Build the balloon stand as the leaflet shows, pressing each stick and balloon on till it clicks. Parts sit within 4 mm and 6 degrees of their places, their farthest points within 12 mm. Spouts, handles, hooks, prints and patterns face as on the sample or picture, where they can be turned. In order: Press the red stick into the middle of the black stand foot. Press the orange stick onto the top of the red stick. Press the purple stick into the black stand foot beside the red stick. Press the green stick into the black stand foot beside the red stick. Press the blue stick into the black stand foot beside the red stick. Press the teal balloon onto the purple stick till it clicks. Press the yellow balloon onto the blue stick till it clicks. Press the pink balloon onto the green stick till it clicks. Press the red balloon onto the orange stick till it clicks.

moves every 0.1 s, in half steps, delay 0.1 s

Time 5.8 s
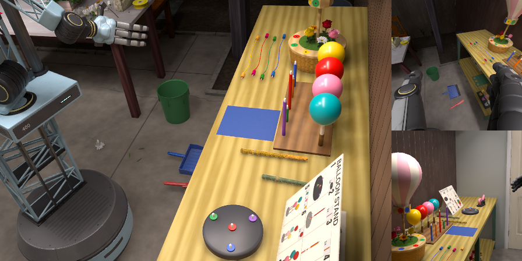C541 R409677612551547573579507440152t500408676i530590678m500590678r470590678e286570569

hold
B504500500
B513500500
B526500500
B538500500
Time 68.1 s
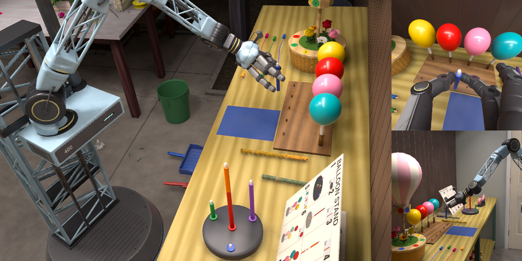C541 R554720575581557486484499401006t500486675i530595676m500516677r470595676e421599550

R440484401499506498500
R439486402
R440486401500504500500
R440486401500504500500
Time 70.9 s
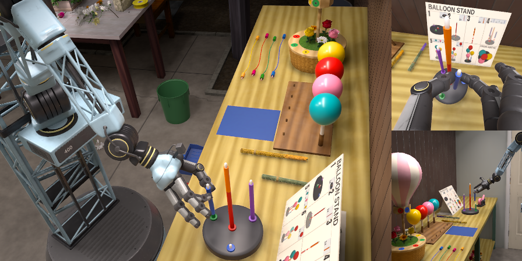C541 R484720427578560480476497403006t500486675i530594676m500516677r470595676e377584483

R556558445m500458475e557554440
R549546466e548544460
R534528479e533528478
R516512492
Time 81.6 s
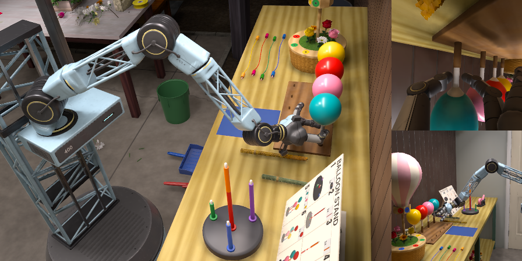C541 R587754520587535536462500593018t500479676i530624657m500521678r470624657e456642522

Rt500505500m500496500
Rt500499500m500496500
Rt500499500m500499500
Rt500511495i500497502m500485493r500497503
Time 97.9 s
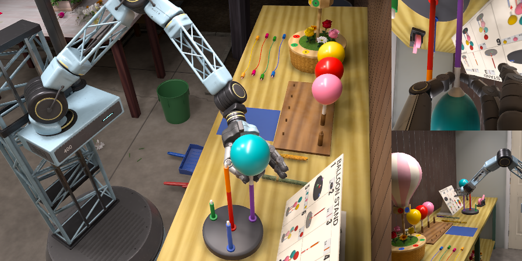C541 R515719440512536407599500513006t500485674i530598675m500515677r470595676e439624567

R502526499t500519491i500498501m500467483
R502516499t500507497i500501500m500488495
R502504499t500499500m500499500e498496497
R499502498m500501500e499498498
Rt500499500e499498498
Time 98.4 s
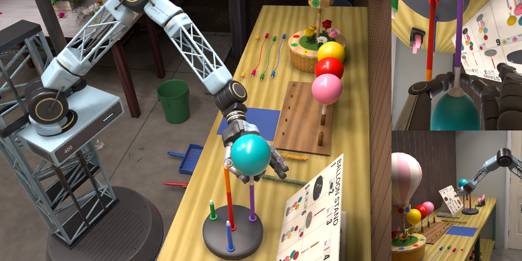C541 R515719440512537408599501513009t500483674i530598675m500516678r470595676e439623567

hold
Rt500498500m500502500
Rt500492500i500509495m500507499r500510495
R499500503t500485501i500515491m500512500r500519490
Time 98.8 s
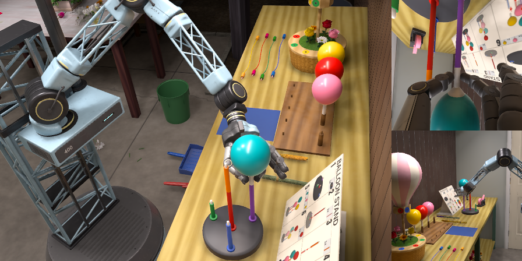C541 R515719440512537408599501513013t500482674i530599675m500518678r470595676e438623566

R497498518t500485501i500520487m500513500r500523486
R496496540t500486501m500512500r500515490
R498496559500498500500t500490501i500511491m500509500r500507494e478490534
R502498573500492500500t500494500i500506494m500505500r500505496e473490544
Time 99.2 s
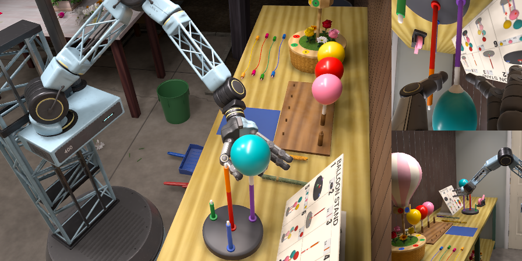C541 R514718446512537408599501513043t500466675i530619662m500532678r470618663e437622568

R510504587500486500500t500497500i500505496r500505496e469492554
R520508600500480500500t500499500i500503497r500508493e466498560
R529514604500476500500r500505495e468506563
R536516602500474500500i500505496e470510562
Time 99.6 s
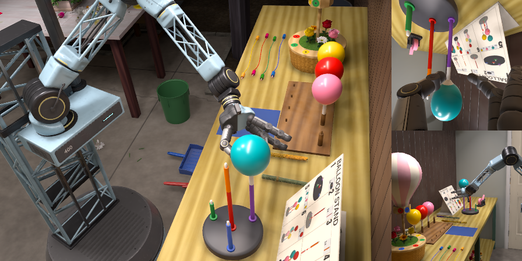C541 R518720465523537410597501525050t500462676i530620661m500536678r470623659e430620579

R539516600500470500500i500503497e472516561
R542520601498470501500e473522563
R544520600499470498500i500505496e474528565
R546520596499468498500i500505496e475534564
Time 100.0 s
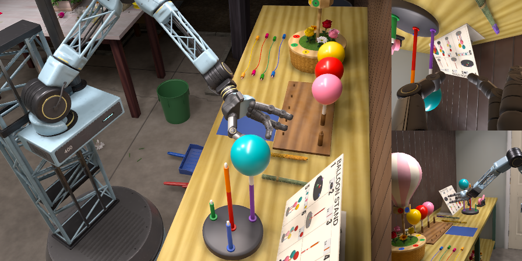C541 R528724490544537418588501547050t500462676i530619662m500536678r470624657e423625596

R545520594500468500500e475538564
R546522596500470500500i500503497e477542563
R547522598499472498500e478542557
R548522595499472498500e481542551
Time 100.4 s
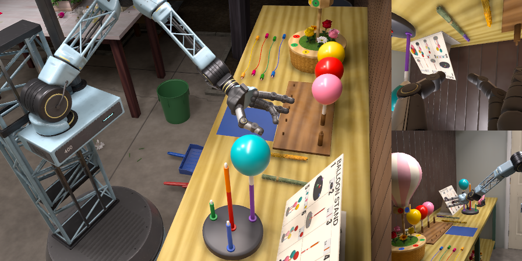C541 R538729510560536429576501565050t500462676i530624658m500536678r470624657e418633608

R548520595500472500500i500501499e484536540
R548522595500472500500e490526527
R548522595501472497500e498510508
R550522596501472497500e506498494
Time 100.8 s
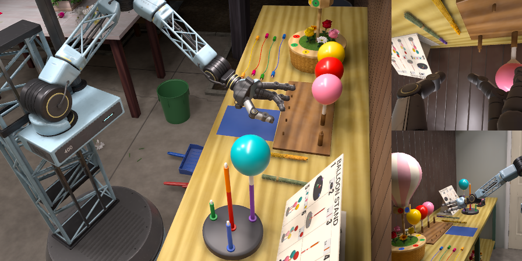C541 R547733528572536440564501577050t500462676i530624657m500536678r470624657e416638614

R550520596500472500500
R552520595500472500500
R551522593500472500500
R553520592501470497500
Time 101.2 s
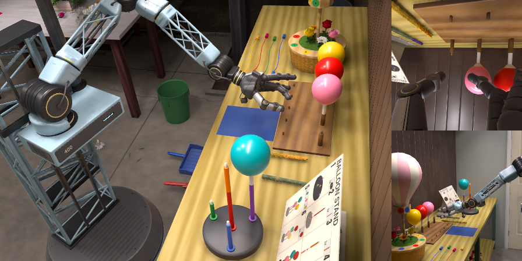C541 R558738549582536455547501588050t500462676i530624657m500536678r470624657e417639613

R553520592501468497500
R554520589502468499500
R555520591502468499500
R555518591502468499500
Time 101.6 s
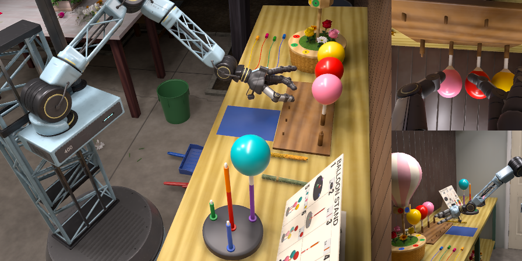C541 R569742569590535474528501596050t500462676i530624657m500536678r470624657e423639608

R558520589500466500500
R562520584501466497500
R566520582501468497500
R569520580502470499500
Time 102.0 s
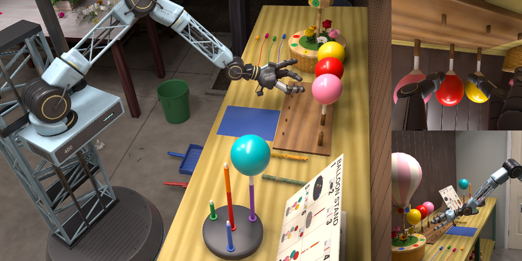C541 R582748588594535495505501600050t500462676i530624657m500536678r470624657e432643601

R574518572502474499500e558538444
R574516558502478499500
R564512536502484499500
R548506518500488500500
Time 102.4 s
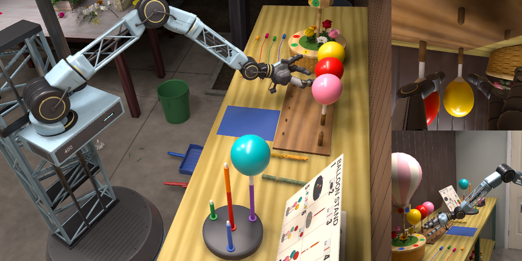C541 R597752604593534510489500599050t500462676i530624657m500536678r470624657e442652593

R526500505
hold
hold
R501498497502500499500
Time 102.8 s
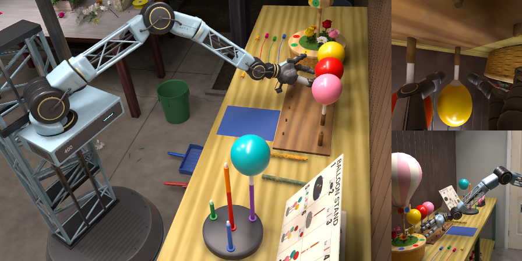C541 R601753605593535513485501599050t500462676i530624657m500536678r470624657e446656588

hold
R503500498t500501500m500499500
R517502501t500504500m500496500
R535506504
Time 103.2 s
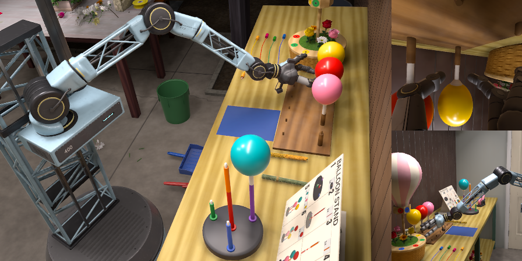C541 R603753605593534514486500599048t500463676i530624657m500535678r470624657e447658587

R547508509t500504500m500496500
R549506508t500504500m500496500
R544504507t500504500m500496500
R534504503t500504500m500496500
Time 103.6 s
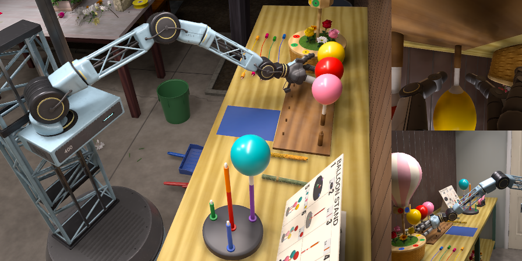C541 R612754607593534513486500599040t500467676i530624657m500530678r470624657e451666586

R517502501t500504500m500496500
Rt500504500m500496500
R498498501t500504500m500496500
Rt500504500m500496500
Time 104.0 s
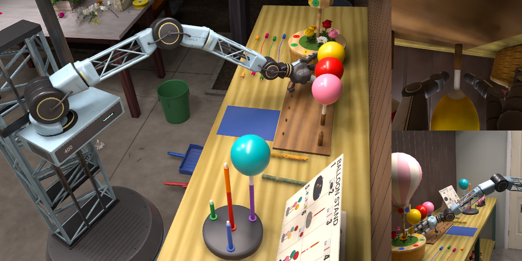C541 R615755607593534513486500599031t500471675i530624657m500526678r470624657e452671585

Rt500504500m500496500
Rt500504500m500496500
Rt500504500m500496500
Rt500504500m500496500
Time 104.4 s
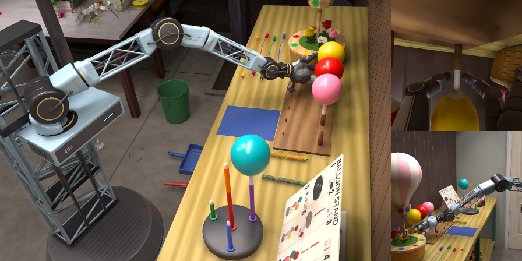C541 R615755607593534514486500599022t500476675i530624657m500521678r470624657e452671585

Rt500504500m500496500
Rt500504500m500496500
Rt500504500m500496500
Rt500504500m500496500
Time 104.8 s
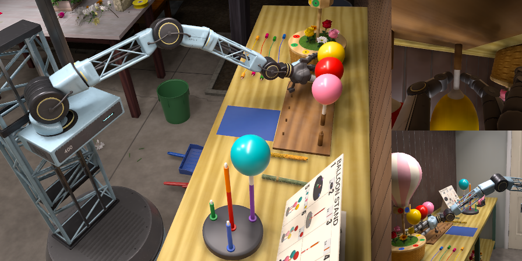C541 R615755607593534514486500599013t500480675i530624657m500517678r470624657e452671585

Rt500504500m500501500
Rt500504499i500499501m500492497r500499501
R500496500t500515493i500494505m500475488r500496504
R500482500t500524487i500493506m500460477r500493506
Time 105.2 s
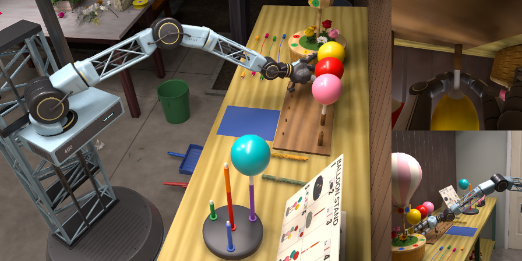C541 R615755607593534514486500599008t500483675i530623658m500514677r470624658e452671585

R497468499t500527486i500492506m500459475r500492506
R487466501i500492506m500459475r500492506
R473474505i500492506r500492506
R449480512t500526486i500492505r500492505
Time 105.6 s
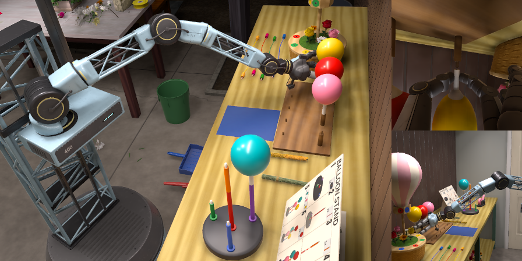C541 R613749608593534514485500599005t500484675i530613666m500512677r470614665e450664586

R426478512501500497500i500492505m500461476r500492505
R404474504i500492505r500492505
R396474490501500497500i500492505r500492505
R397476473501500497500i500492505r500492505
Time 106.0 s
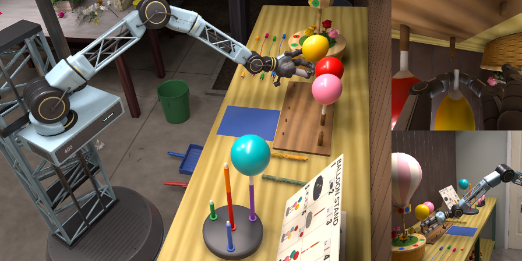C541 R597745609593533514485500599004t500484674i530605671m500512676r470605671e443652591

R401482459500500496500i500493503r500492504e459420494
R408484443
R413486433501500497500
R418488426501500497500i500498501r500497501
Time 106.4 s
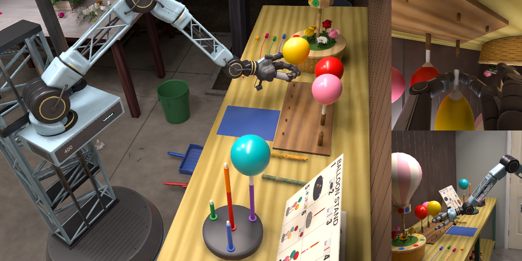C541 R576741600594530515485500599004t500484674i530596675m500512676r470597675e435635590

R423490418500500496500
R429490412
R434492409501500497500
R435494408501498497500
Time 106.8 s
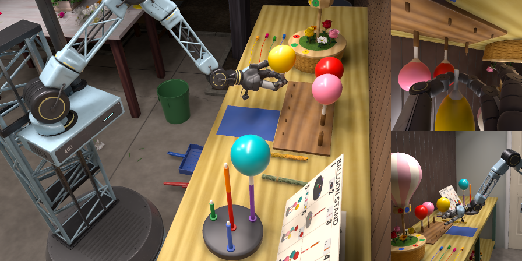C541 R558738580595528515484500599004t500484674i530595676m500512676r470594676e430622582

R437494407501498497500
R438496404501500497500
R440494403
R440496403499500498500
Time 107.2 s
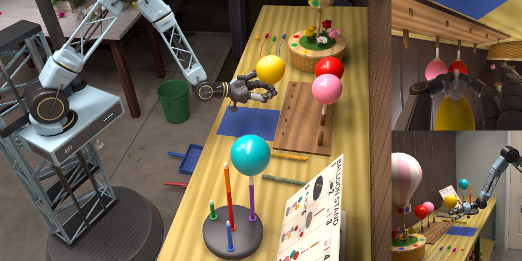C541 R546737564595526516484500599004t500485674i530595676m500512676r470594676e430617575

R441494402
R441496402501498497500
R442496404
R441496402
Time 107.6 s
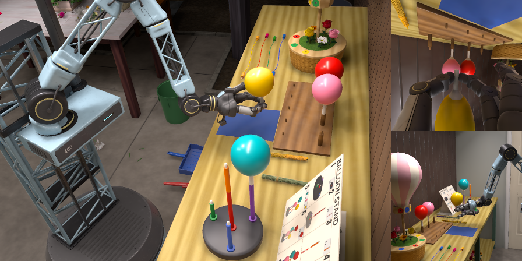C541 R534736544595525517483500598004t500485674i530595676m500512676r470594676e431613565

R442496404
R441496402e513500452
R441496402499498498500
R442496404
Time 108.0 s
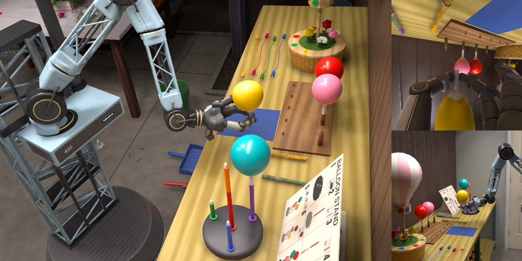C541 R520735521595524517482500598004t500485674i530595676m500512676r470594676e434612551

R444496403
R442496404
R441496405500498500500
R442494404e513510436
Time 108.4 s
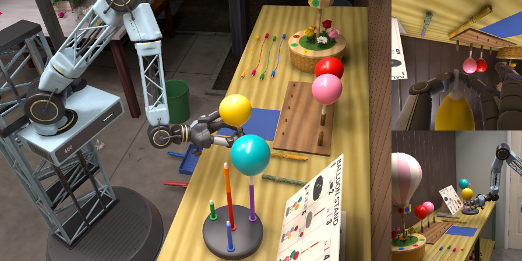C541 R509734504595524518482500598004t500485674i530595676m500512676r470594676e436612542

R443494401e511512437
R442494404500498500500e511512433
R442494404499498503500
R444494403499498503500
